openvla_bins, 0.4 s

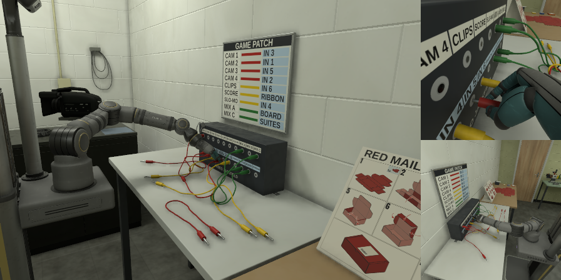R 34 85 1279, 56 66 50, 44 28 -85, 0, tips 6 38 99, 12 57 106, 5 38 53. Base. Camera 459, 1 -97 -24

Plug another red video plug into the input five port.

125 131 120 128 128 128 0 120 109 143 119 159 155 128 128 128 128 128 128
